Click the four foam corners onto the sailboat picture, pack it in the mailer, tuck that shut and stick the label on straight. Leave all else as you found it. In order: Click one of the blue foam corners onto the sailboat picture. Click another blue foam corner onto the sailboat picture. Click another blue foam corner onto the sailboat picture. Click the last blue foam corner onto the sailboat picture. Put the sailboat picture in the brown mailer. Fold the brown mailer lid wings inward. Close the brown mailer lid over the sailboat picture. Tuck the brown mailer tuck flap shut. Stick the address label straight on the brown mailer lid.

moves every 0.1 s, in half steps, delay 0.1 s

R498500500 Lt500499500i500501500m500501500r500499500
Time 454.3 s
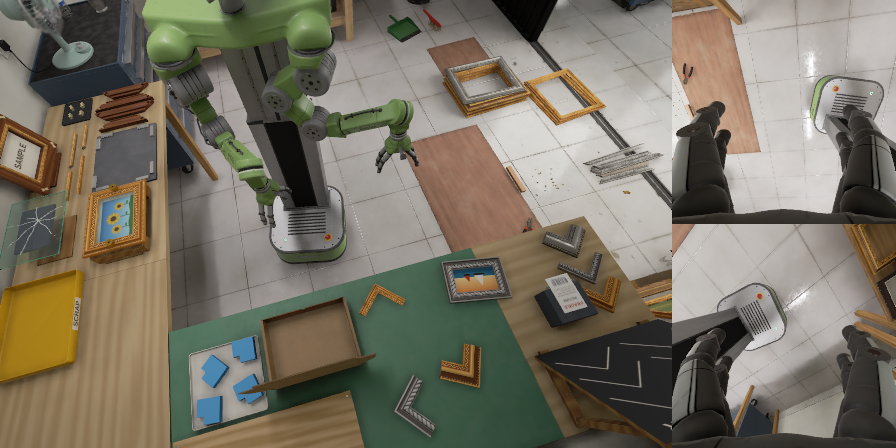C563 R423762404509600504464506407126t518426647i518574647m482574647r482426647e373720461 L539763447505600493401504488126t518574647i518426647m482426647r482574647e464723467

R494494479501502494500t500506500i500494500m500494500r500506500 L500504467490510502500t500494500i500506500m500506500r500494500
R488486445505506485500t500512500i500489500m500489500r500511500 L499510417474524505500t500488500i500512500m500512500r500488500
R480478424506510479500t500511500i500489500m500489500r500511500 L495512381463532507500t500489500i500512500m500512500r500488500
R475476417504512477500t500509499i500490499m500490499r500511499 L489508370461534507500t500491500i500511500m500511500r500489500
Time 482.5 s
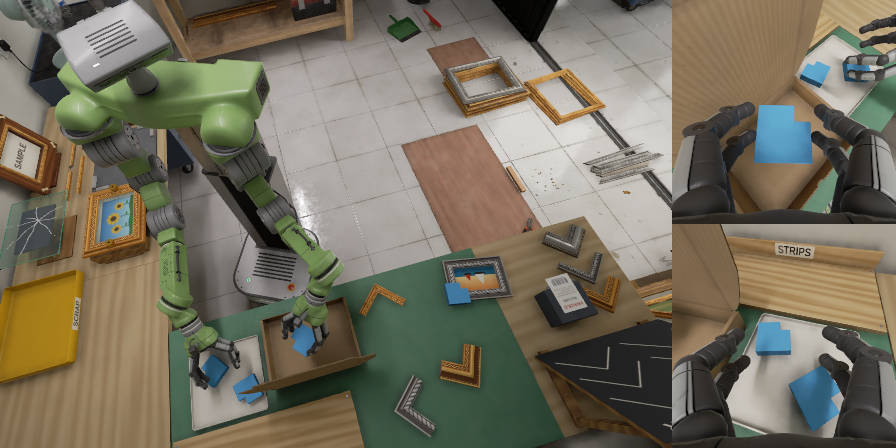C563 R394758261542558430414500448086t518449646i518551647m482551647r482449647e338731377 L458741282467573440412500548066t518541646i518460647m482459647r482541647e434724374

R532494498 L564522517500474498500
L522506508
R498498502
L496498503
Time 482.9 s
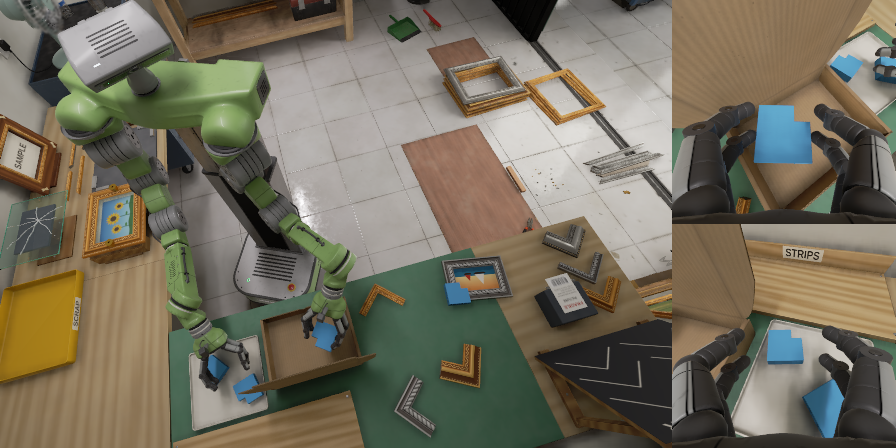C563 R400758260542558430415499448086t518449646i518551647m482551647r482449647e341729374 L470746284476573436406500535066t518541646i518460647m482459647r482541647e434726377

hold
hold
R510520486t500501500i500499500m500499500r500501500
R519542470
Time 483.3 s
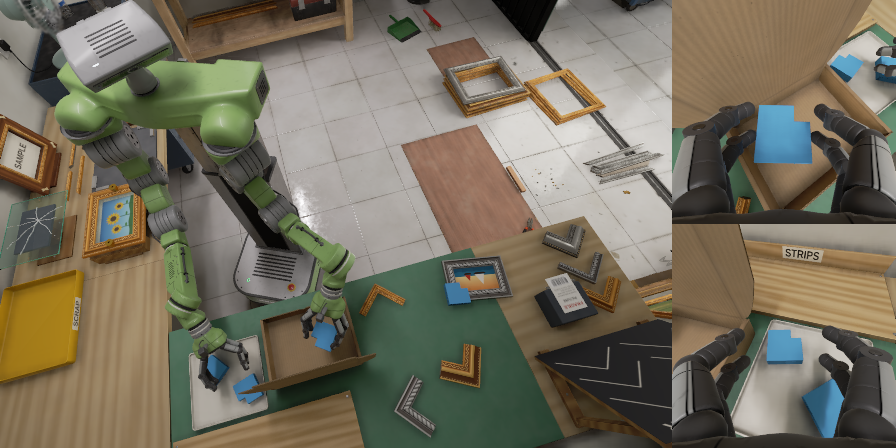C563 R400758260542558430415500448086t518449646i518551647m482551647r482449647e341729374 L470746284477573436406500535066t518541646i518460647m482459647r482541647e434726377

R522550462
R522548464
R515544473
R511540482
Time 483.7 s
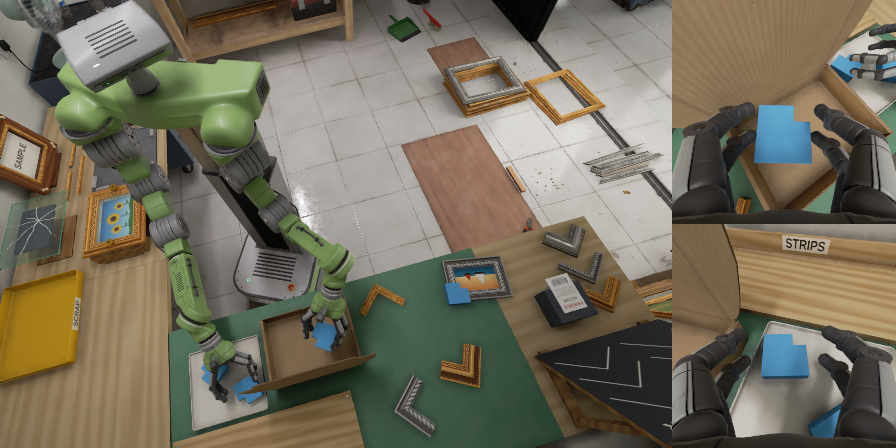C563 R405769252542558430415500448085t518450646i518550647m482550647r482450647e345728366 L470746284477573436406500535066t518541646i518460647m482459647r482541647e434726377

R508536486
R506530491
R501518496
hold
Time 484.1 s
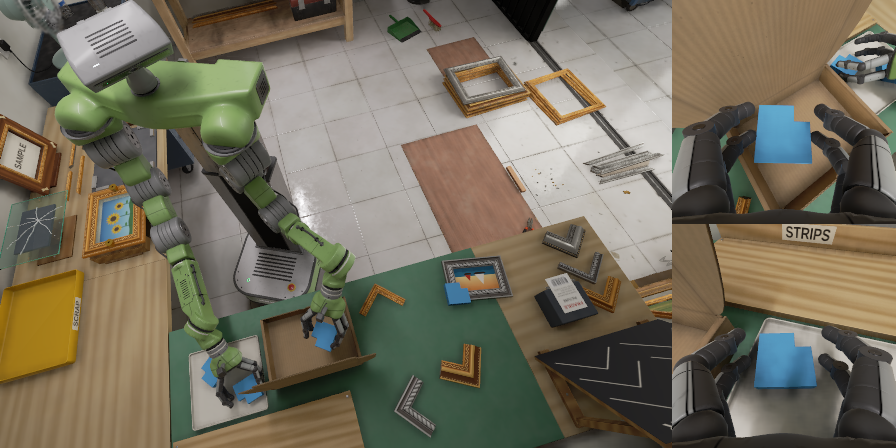C563 R407777249542558430415500448085t518450646i518550647m482550647r482450647e348728362 L470746284477573436406500535066t518541646i518460647m482459647r482541647e434726377

Lr500498499
hold
Lm500502500
hold
Lr500498500
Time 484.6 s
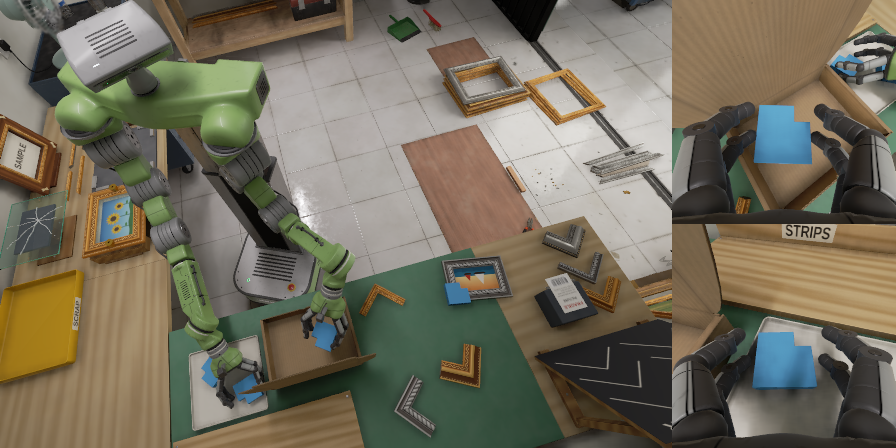C563 R407777249542558430415500448085t518450646i518550647m482550647r482450647e348728361 L470746284477573436406500535066t518541646i518460647m482459647r482541646e434726377

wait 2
Rt500505500i500495500m500495500r500505500 L494504503r500499501
L490508502500502500500
Ri500495500m500495500r500505500 L488510502m500501501
Rt500502500i500495500m500495500r500505500 L490510502500504500500r500498500
Ri500495500m500495500r500505500 L490510502m500501500
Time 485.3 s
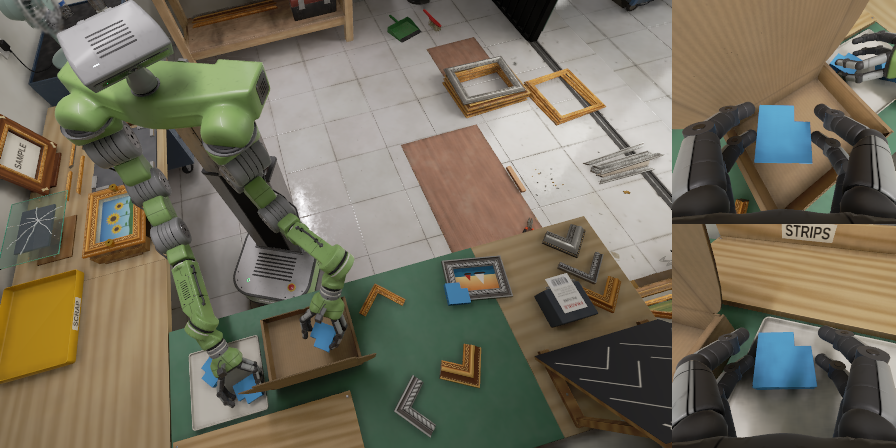C563 R407777249542558430415500448076t518454646i518546647m482546647r482454647e348728361 L469748284476573436406500535066t518541646i518460647m482459647r482541647e433727377

Rt500502500 L490508502
Rt500504500m500500499r500500499 L489508504500502500500
R496494503i500496500m500495500r500505500 L489508504500504500500
R495478507t500506500i500491499m500490499r500510499 L490508502
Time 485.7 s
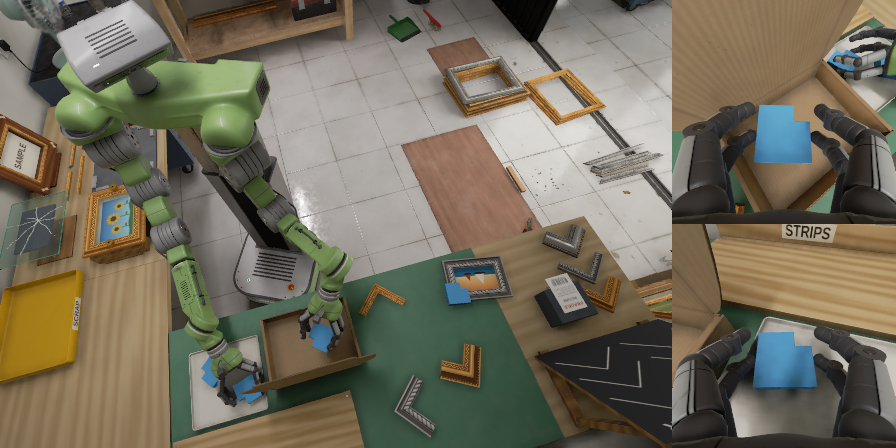C563 R407777248542558430415500448069t518457646i518541647m482543647r482457647e348728361 L467750284475573437407500537066t518541646i518460647m482459647r482541647e432728378

R494462511t500508500i500487499m500485499r500515499 L492506499500502500500
R491452516t500499500i500503500m500499500r500501500 L490504502500502500500
R486452523t500497500m500499500 L490504502498504500500
R479454532 L492502499
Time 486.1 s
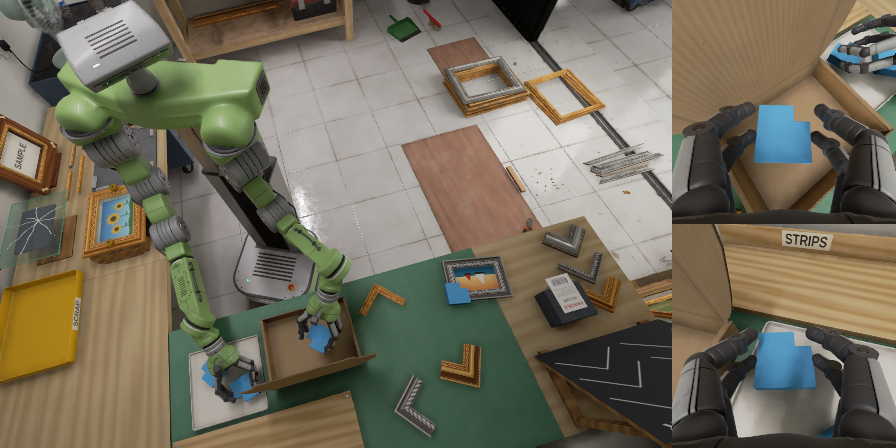C563 R406771250542558430415500448053t518463646i518533646m482541646r482459647e346728364 L465752284473573437408500539066t518541646i518460647m482459647r482541647e432728378

R480454544500498498500 L492502499500502500500
R493448560500490500500 L489500498500504500500m500501499
R513444575500478500500 L489498496500506500500
R547454579500464500500m500498500 L493496495500504498500
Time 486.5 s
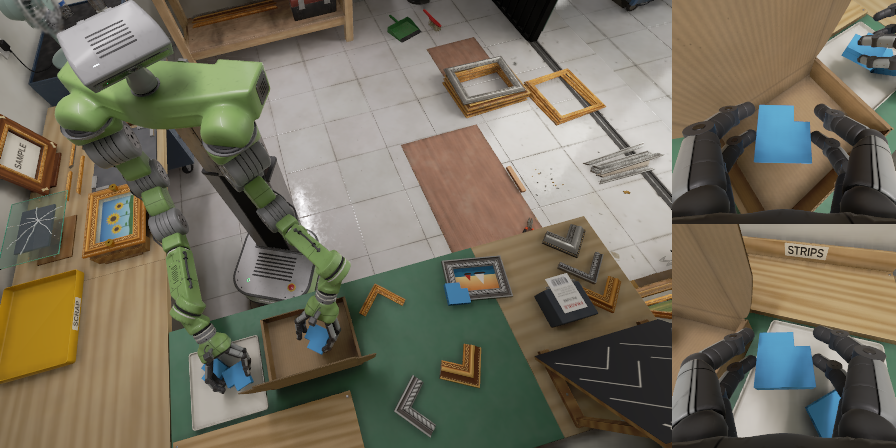C563 R403760259545557431416500445065t518459646i518541647m482542646r482458647e342729372 L463753283472573438409500541066t518541646i518460647m482459647r482541647e432729378

R567472569500456500500r500502500 L497494494499504496500
R550486542500470500500 L497494496m500502500r500499499
R521494516
L498498502
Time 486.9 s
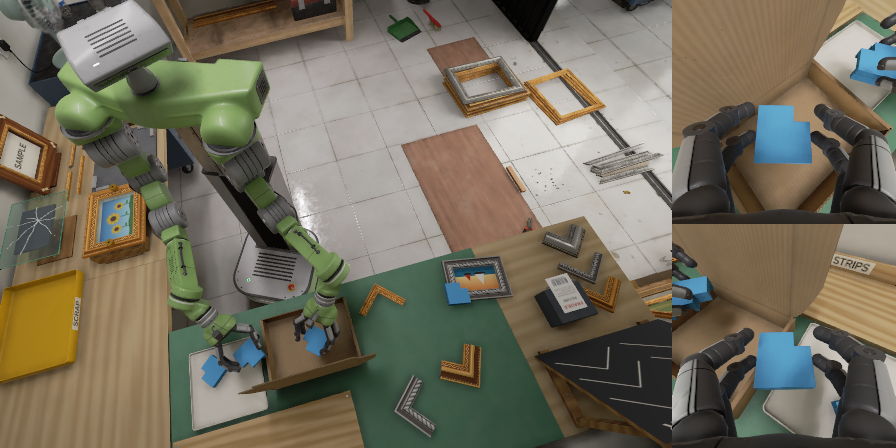C563 R413754273559558444432499427066t518459646i518541647m482542647r482458647e342729376 L462752282471573439410501544066t518541646i518460647m482459646r482541647e433728377

R498498502500498498500m500498500
hold
Rm500497500r500502500
Lr500498500
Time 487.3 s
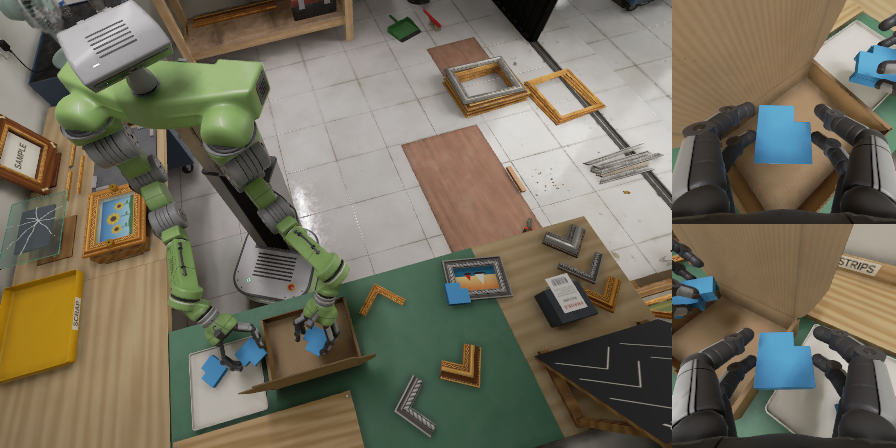C563 R414754273561557445433500426066t518459646i518541647m482542647r482458647e341729376 L462752282471573439410501544066t518541646i518460647m482459646r482541646e433728377

Lr500498501
Rr500503500 Lm500502501
R498500502
R498500502
hold
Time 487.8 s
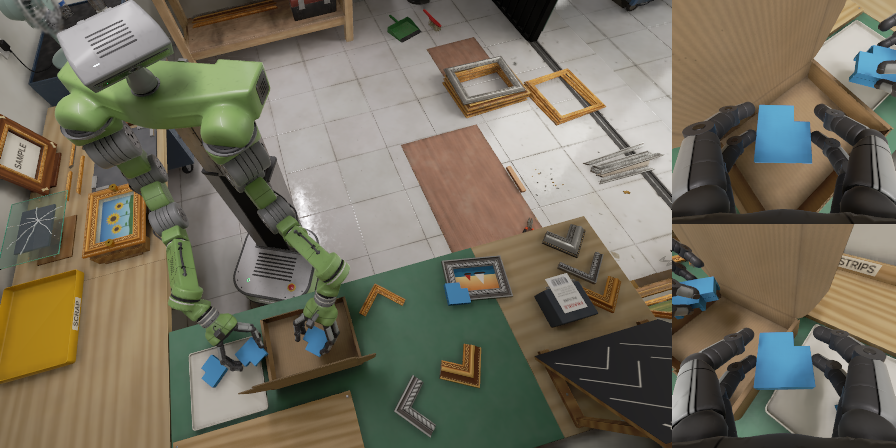C563 R414754273561557445433500426066t518459646i518541647m482541647r482459647e342729376 L462752282471573439410501544066t518541646i518460647m482459647r482541647e433728377

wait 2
B500501502
Lm500501499 B500503505
B500505507
Lr500498499 B500507509
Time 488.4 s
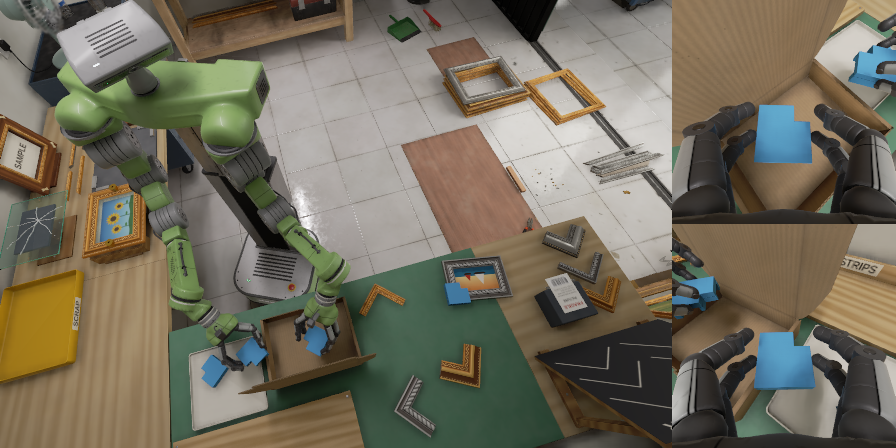C563 R415754273561557445433500426066t518459646i518541647m482541647r482459647e342729376 L463752282471573438410501544066t518541646i518460647m482459647r482541647e433728377

B500508511
B500509513
Lm500502500r500499500 B500509514
R498498502 B500510515
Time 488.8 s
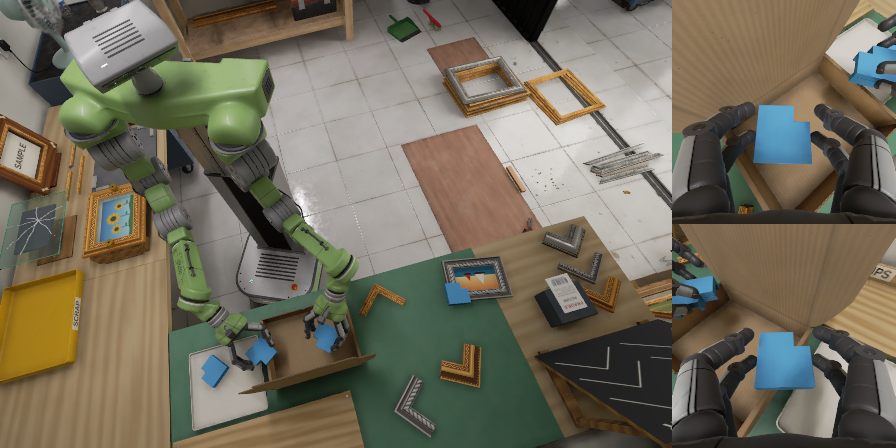C563 R423754274563557447436500423066t518459646i518541647m482541647r482459647e347729374 L471752285473573438409501541066t518541646i518460647m482459646r482541646e438728378

B500510515
B500510515
B500510515
B500510514
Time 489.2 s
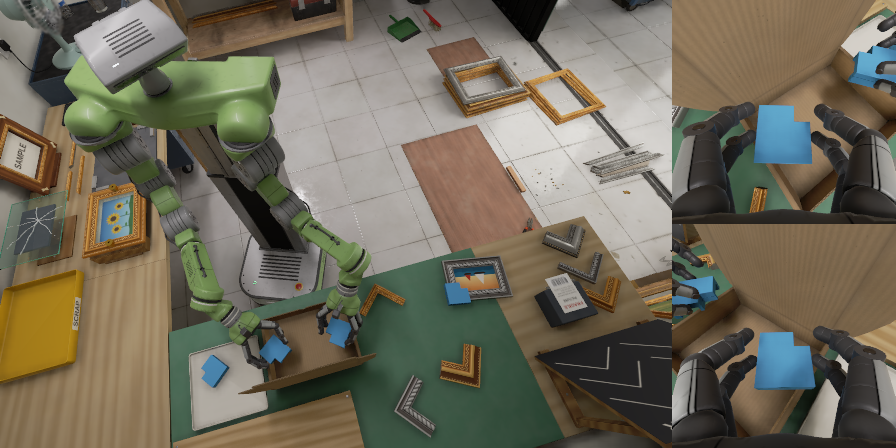C563 R434754275565557450439500421066t518459646i518541647m482541647r482459647e353729372 L481752288476573436407501537066t518541646i518460647m482459646r482541646e444728380

B500509513
B500507511
B500506509
R496498503500500500500m500498500 B500505507
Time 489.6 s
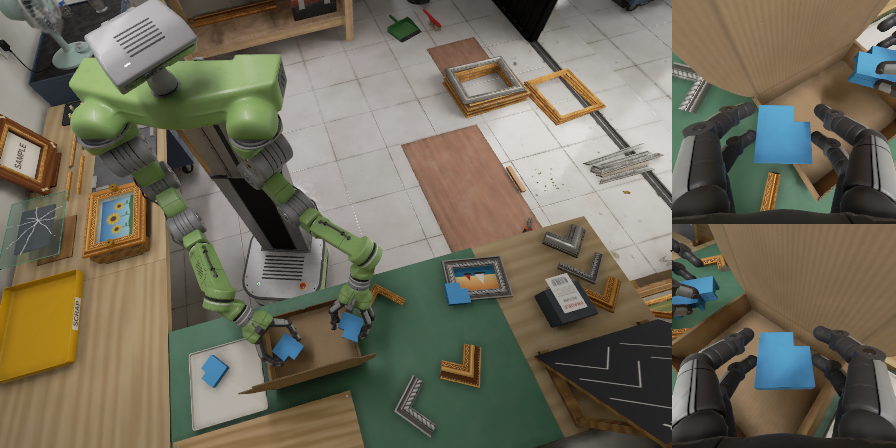C563 R443754277567557453442500418066t518459646i518541647m482541647r482459647e358729370 L490752292478573435406501533066t518541646i518460647m482459646r482541646e449728382

B500504505
hold
Lm500502501 B500501501
B500501502
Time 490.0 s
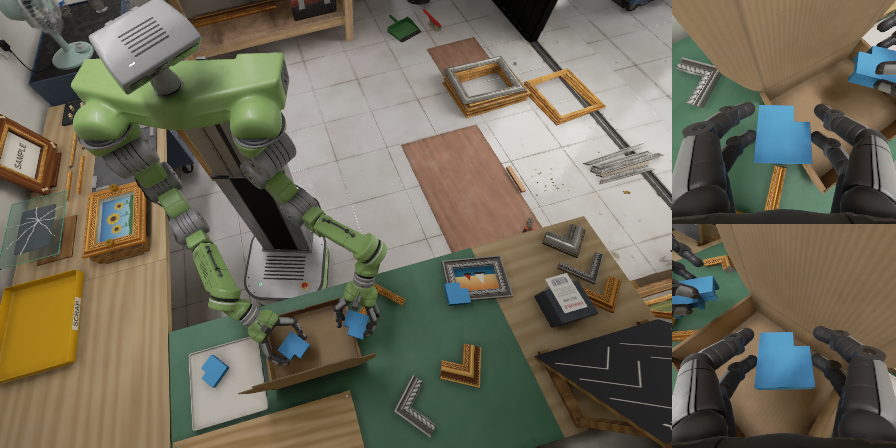C563 R447754278567557454444500417066t518459646i518541647m482541647r482459647e361729370 L493752293479573435405501532066t518541646i518460647m482459646r482541646e451728383

Lr500499501 B500501503
R498498502 Lm500502500 B500502504
B500504505
Lr500498500 B500505506
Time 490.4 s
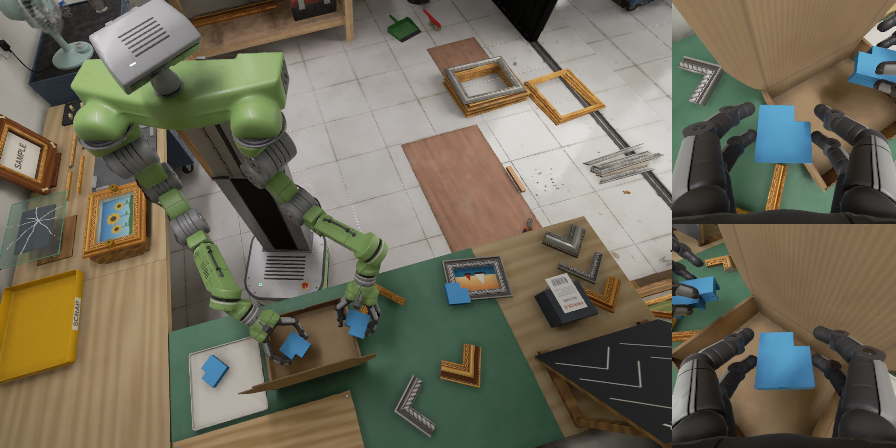C563 R448754278568557454444500417066t518459646i518541647m482541647r482459647e362729369 L495752294480573435405501531066t518541646i518460647m482459647r482542647e452728383

B500505508
Lm500501499 B500506509
B500507510
Rm500499500r500502500 Lr500498499 B500508511
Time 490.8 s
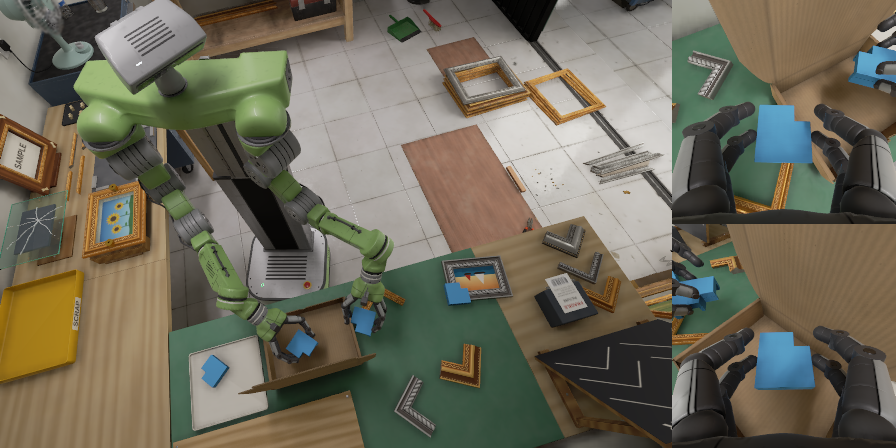C563 R454754279569557456446500416066t518459646i518541647m482541647r482459647e365729369 L500752296481573435404501529066t518541646i518460647m482459647r482541647e455728384

B500508512
Lr500498499 B500509513
B500509514
B499510514
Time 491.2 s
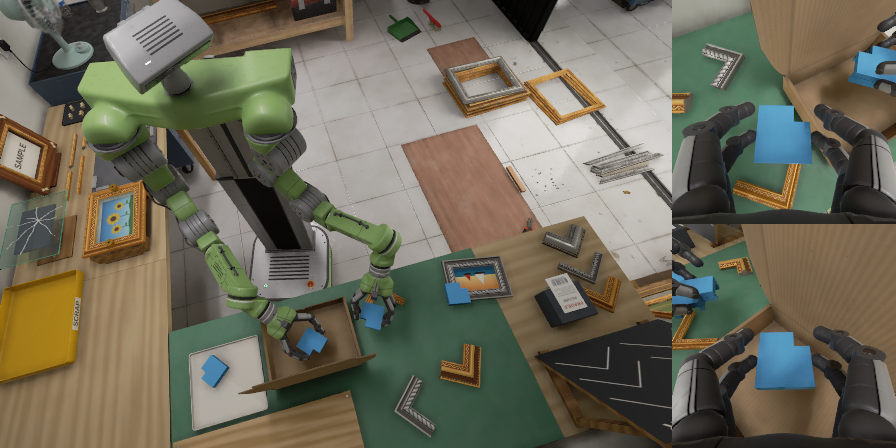C563 R462754281570557458449500414066t518459646i518541647m482541647r482459647e370729368 L507752300484573434403501525066t518541646i518460647m482459646r482541646e459728386

B499510515
Rr500501500 B500510515
B500511516
Lr500498500 B500511516
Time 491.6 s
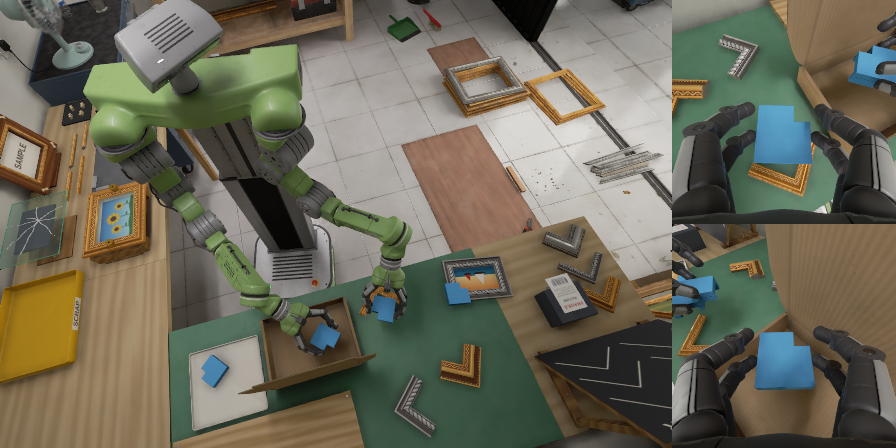C563 R472754285572557461453500412066t518459646i518541647m482541647r482459647e377729367 L517752305487573433402501521066t518541646i518460647m482459646r482541646e465728390

Lm500502500 B500511516
B500511516
B500511516
B500511516
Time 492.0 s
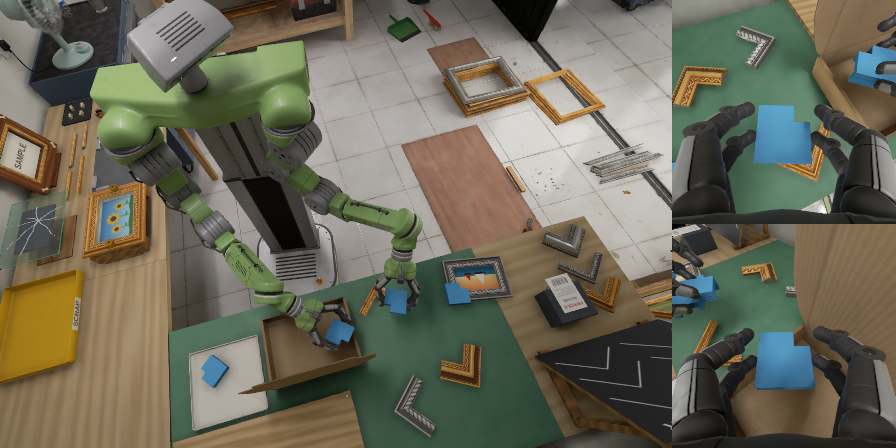C563 R483754288574557465457500410066t518459646i518541647m482541647r482459647e384729366 L527752311490573433401501516066t518541646i518460647m482459646r482541646e471728393

Lr500499501 B500510516
B500510515
B500510515
Lr500498500 B500510514
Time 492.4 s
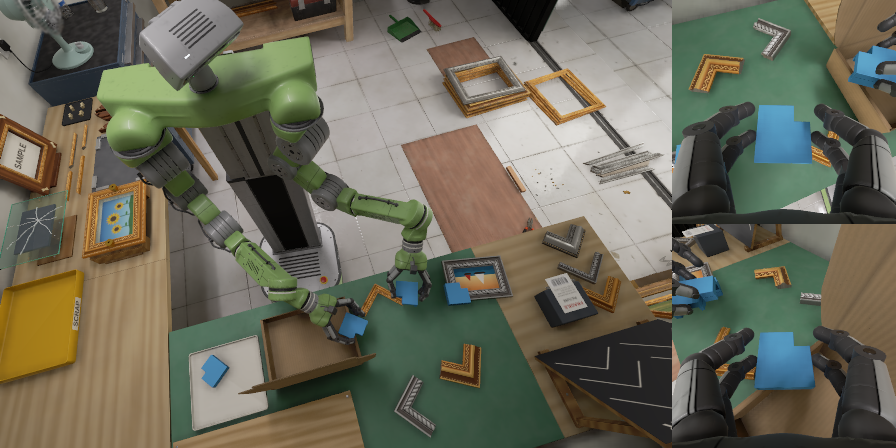C563 R494754293576557468462500408066t518459646i518541647m482541647r482459647e390729365 L536752317493573432401501512066t518541646i518460647m482459646r482541647e476728396

B500509513
B500508512
B500508512
B500507511
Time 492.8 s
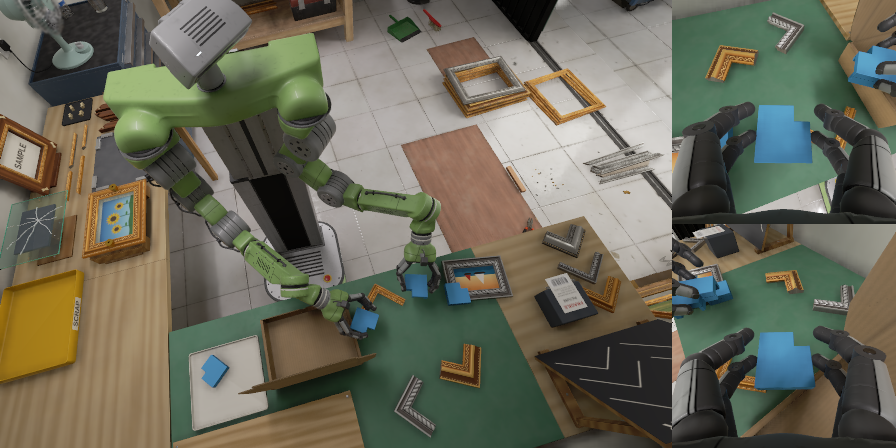C563 R502754297577557471465500406066t518459646i518541647m482541647r482459647e396729365 L544752323496573432400501508066t518541646i518460647m482459646r482541647e481728400

B500506509
Lm500502501r500498499 B500505508
B500505507
B500504506
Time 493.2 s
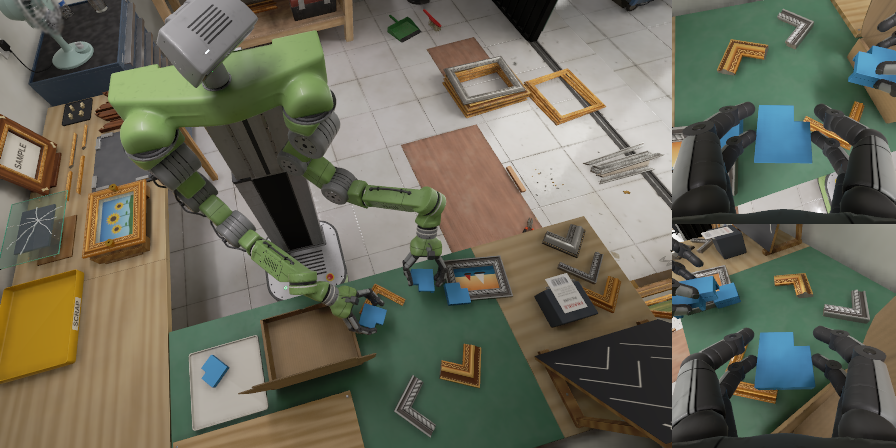C563 R508754300578557474468500405066t518459646i518541647m482541647r482459647e400729365 L549752327498573432400501505066t518541646i518460647m482459647r482541647e484728402

Lm500502500 B500503505
B500503503
B500502502
Lm500502499
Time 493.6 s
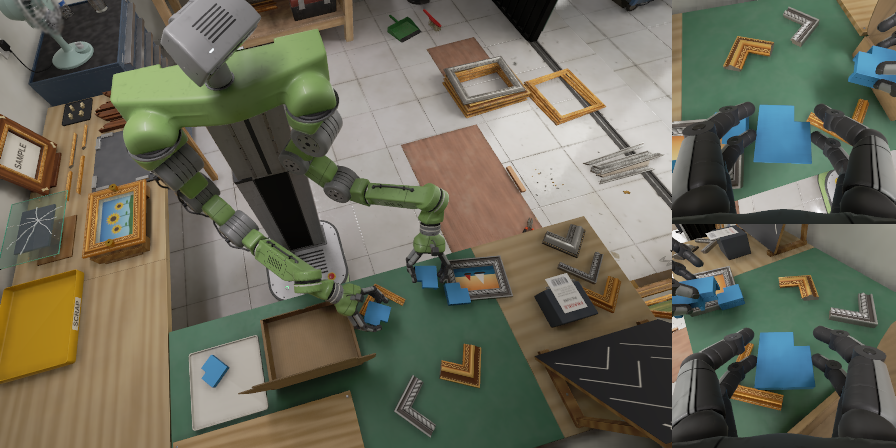C563 R512754302578557475469500405066t518459646i518541647m482541647r482459647e403729365 L552752329499573432400501503066t518541646i518460647m482459647r482541646e485728403

B500501502
B500502504
Lr500499500 B500504506
B500506509
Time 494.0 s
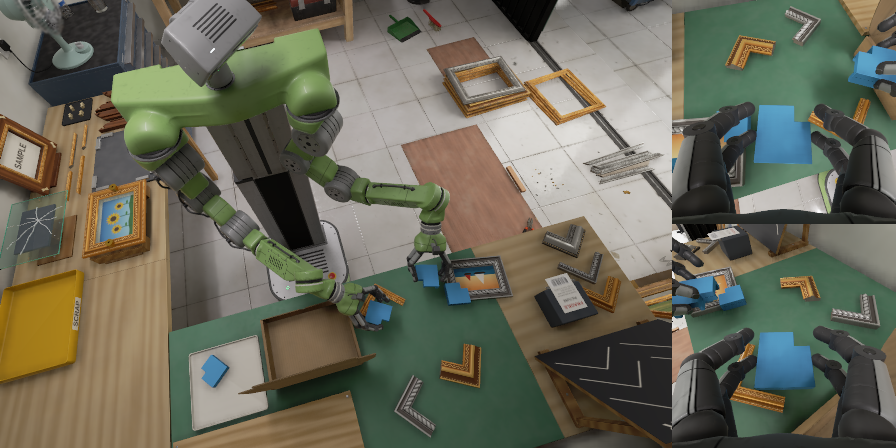C563 R513754302578557475470500405066t518459646i518541647m482541647r482459647e404729365 L553752330499573432400501502066t518541646i518460647m482459647r482541646e486728404

Rr500501500 Lm500501500 B500508511
B500509512
B499509513
Lr500498501 B499510515
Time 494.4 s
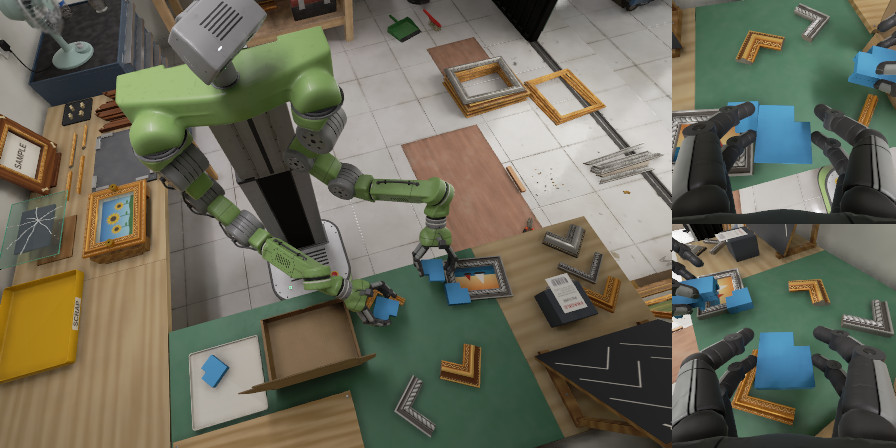C563 R519754306579557478473500404066t518459646i518541647m482541647r482459647e408729365 L558752335501573432400501499066t518541646i518460647m482459647r482541646e489728407

B500510516
B500510515
B500510514
B500510514
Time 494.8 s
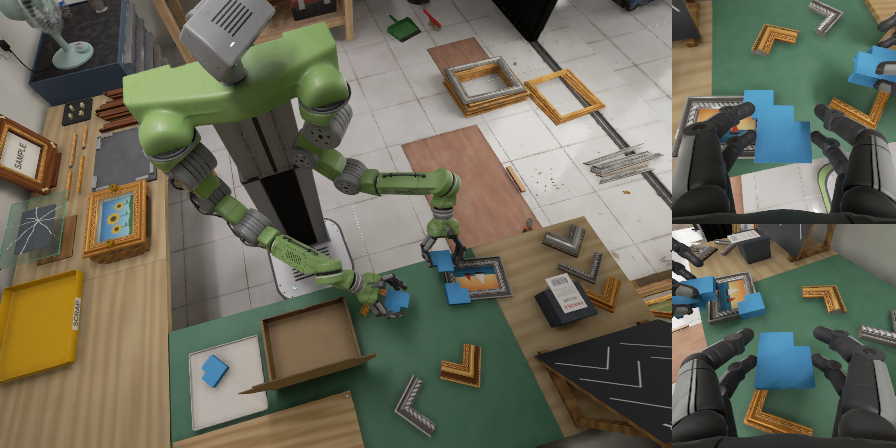C563 R528754312580557481477500403066t518459646i518541647m482541647r482459647e415729366 L566752343504573432400501495066t518541646i518460647m482459647r482541647e494728411

B500509513
Lr500499499 B500507511
B500506509
B500504507
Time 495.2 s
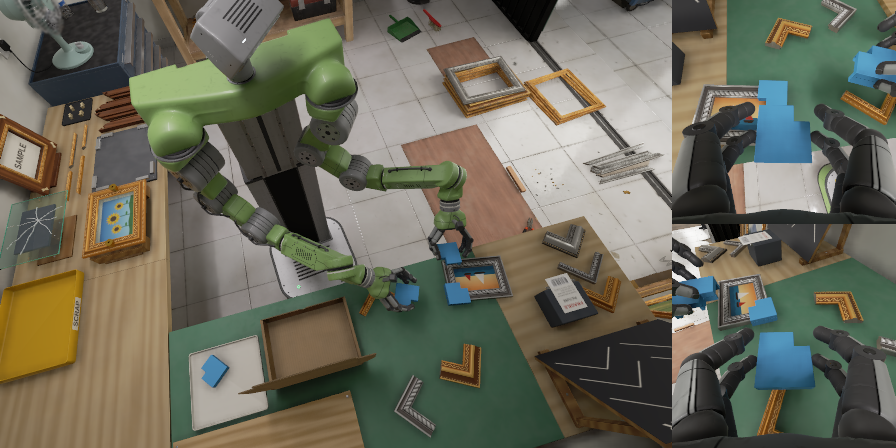C563 R536754317580557484481500402066t518459646i518541647m482541647r482459647e420729367 L573752349507573432400501491066t518541646i518460647m482459647r482541647e498728415

B500503504
hold
B500501502
B500502504
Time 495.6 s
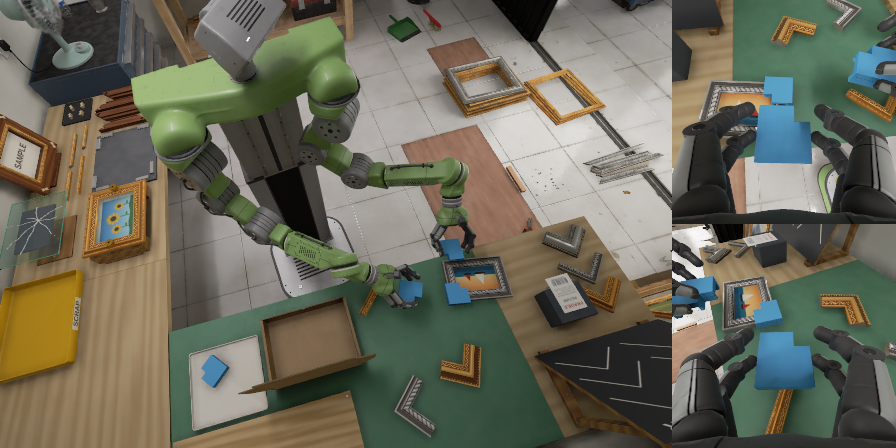C563 R539754319581557485482500402066t518459646i518541647m482541647r482459647e422729367 L575752352508573432401501490066t518541646i518460647m482459647r482541646e499728416

B500504506
B500506508
Rr500500499 B500507510
B500508512
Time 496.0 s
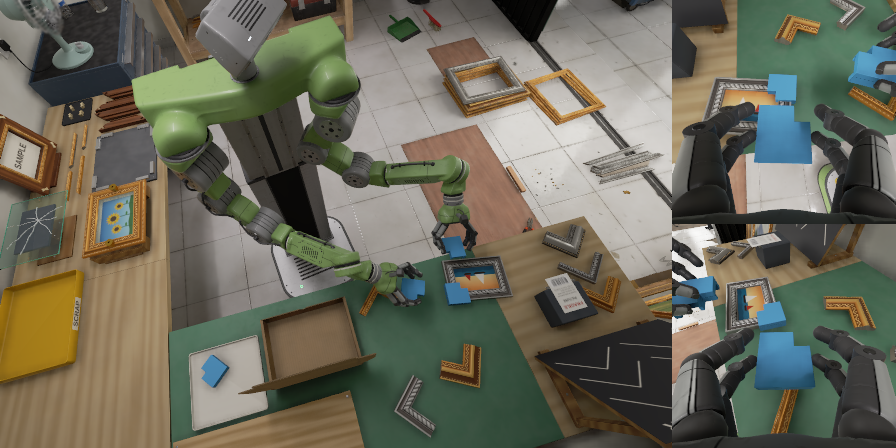C563 R541754321581557487484500401066t518459646i518541647m482541647r482459647e425729368 L577752354509573433401501488066t518541646i518460647m482459647r482541646e501728418

Lr500498500 B500509513
Rr500501500 B500510514
B500510515
Lm500501500 B500510515
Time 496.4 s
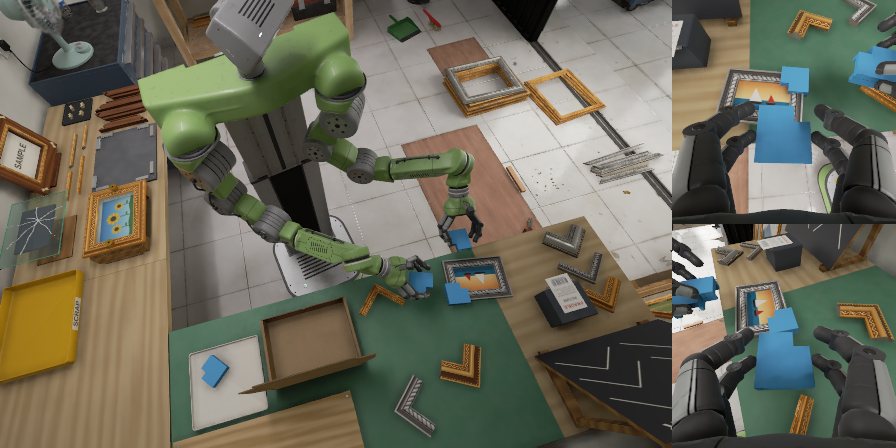C563 R549754327581557490488500401066t518459646i518541647m482541647r482458646e430729369 L583752362512573433401501484066t518541646i518460647m482459647r482541646e504728422

B500510515
B500510514
Rr500502500 B500509513
Rr500502501 B500508511
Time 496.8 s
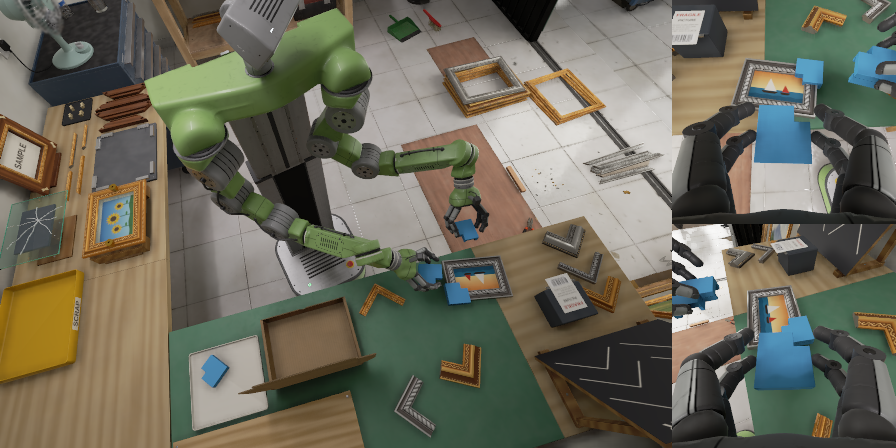C563 R557754334582557493492500400066t518459646i518541647m482541647r482458646e437729370 L590752370515573434402501480066t518541646i518460647m482459647r482541646e508728427

B499506510
Rr500502501 B499505508
B500504505
B501502502
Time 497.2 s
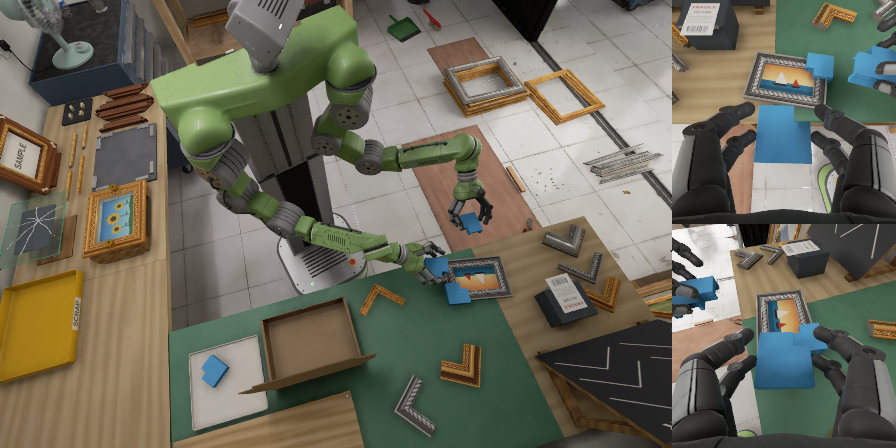C563 R562754339582557496495500400066t518459646i518541647m482541647r482459647e441729372 L594752376517573434403501477066t518541646i518460647m482459647r482541646e510728430

B500501502
Lr500498501 B500503505
Rr500502499 B500506509
B500508512
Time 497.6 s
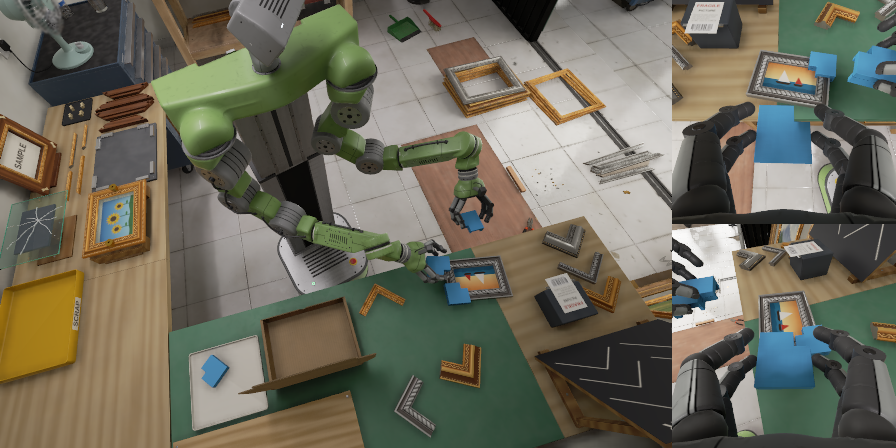C563 R564754340582557497496500400066t518459646i518541647m482541647r482459647e442729372 L595752378517573434403501476066t518541646i518460647m482459647r482541647e511728431

Rr500502499 B500508512
Rm500498499 B500508511
Rr500502500 Lr500498499 B500506508
hold
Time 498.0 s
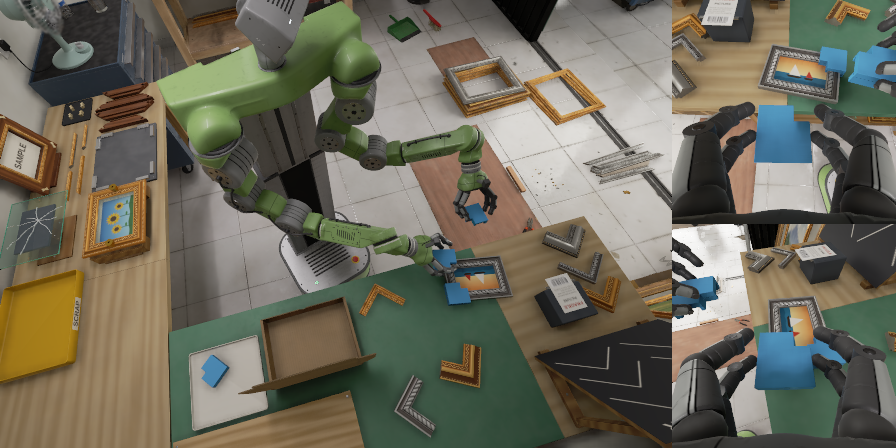C563 R570754346582557500500500400066t518459646i518541647m482541647r482459646e447729374 L600752385519573435404501473066t518541646i518460647m482459647r482541647e514728435

Lr500499499
hold
Rm500499500
Rm500499501
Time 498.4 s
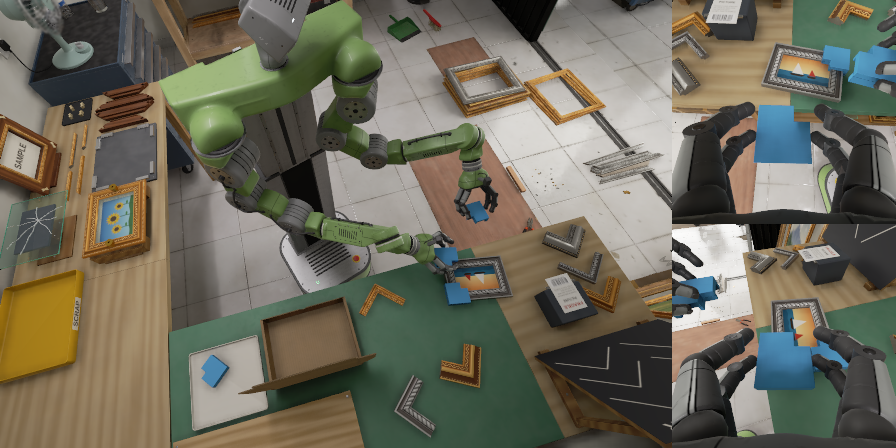C563 R571754347582557500500500400066t518459646i518541647m482541646r482459646e448729374 L600752386520573435404501472066t518541646i518460647m482459647r482541646e514728436

hold
hold
Rm500498500
hold
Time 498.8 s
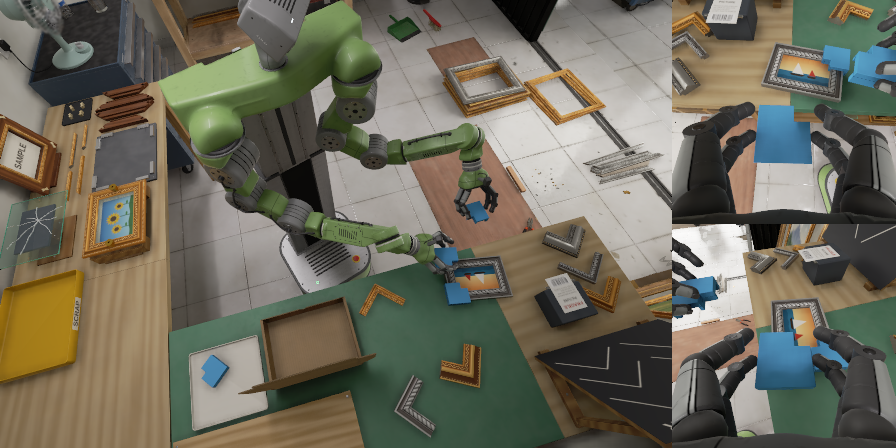C563 R571754347582557500500500400066t518459646i518541647m482542647r482459646e448729374 L601752386520573435404501472066t518541646i518460647m482459647r482541646e515728436

hold
Rm500498500
hold
R500502502 Lm500502500
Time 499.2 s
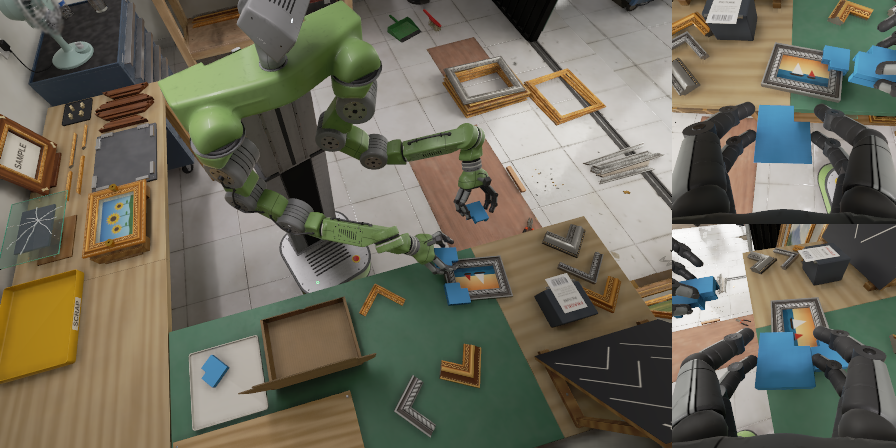C563 R571754347582557500500500400066t518459646i518541647m482541647r482459646e448729374 L600752386520573435404501472066t518541646i518460647m482459647r482541646e515728436

R515524503500496500500
R531550505502492500500m500497500
R537562503502490502500
R535560504502492502500r500501501
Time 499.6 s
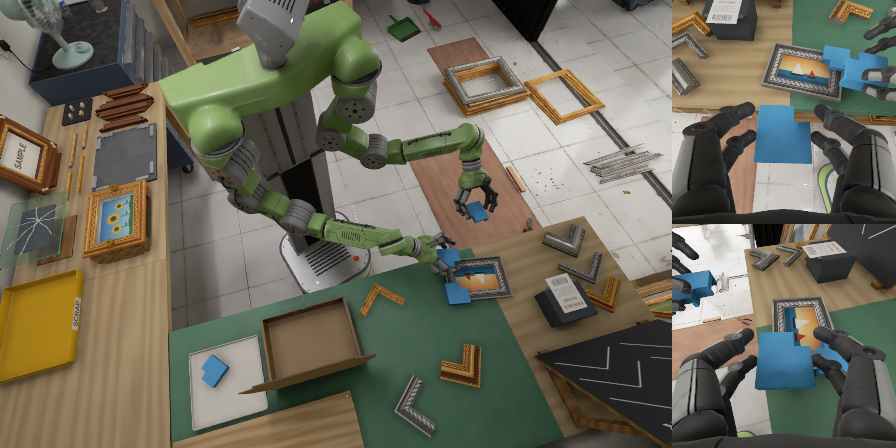C563 R574759348582558503503500400066t518459646i518541647m482541647r482459646e451729373 L600752386520573435404501472066t518541646i518460647m482459647r482541646e515728436

R521552502502496500500
R507546503
R498536500r500502500
R498526500
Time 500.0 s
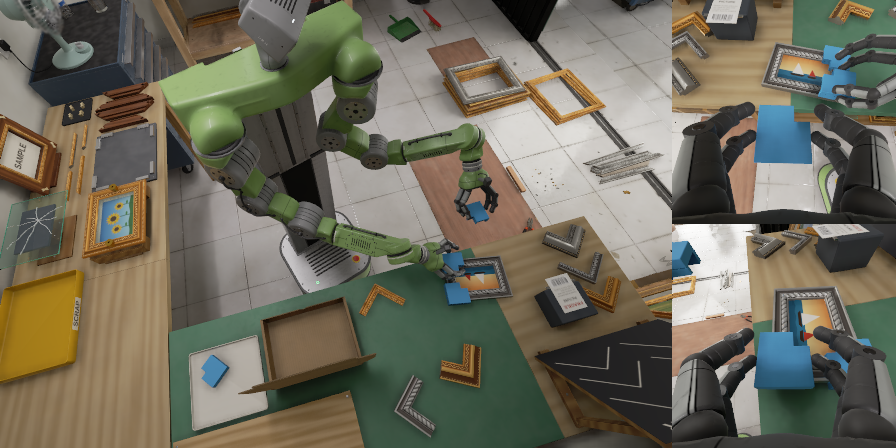C563 R580772348581558507507502400066t518459646i518541647m482540647r482458647e457729371 L601752386520573435404501472066t518541646i518460647m482459647r482541646e514728436

R502514498500498500500r500502499
R505504495m500499499
R503506495
R500510498
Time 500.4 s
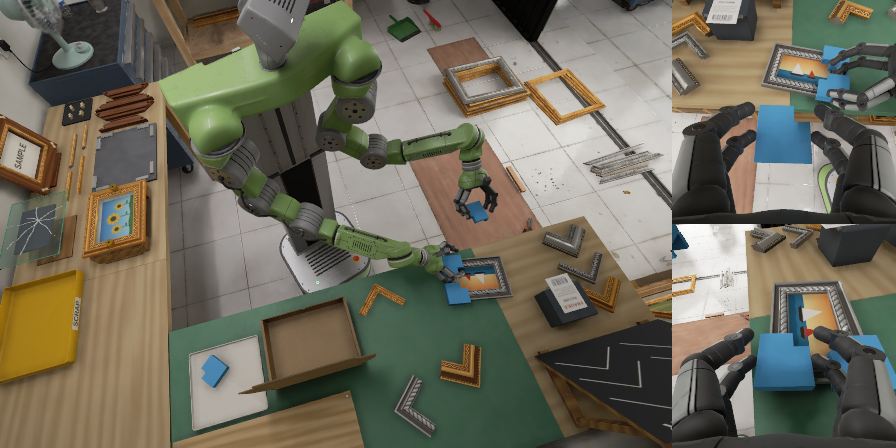C563 R581775348581558507508502400066t518459646i518541647m482540647r482459647e458730370 L600752386520573435404501472066t518541646i518460647m482459647r482541646e515728436

R498506500m500499500 Lr500499500
R496502501r500502500 Lr500499501
hold
hold
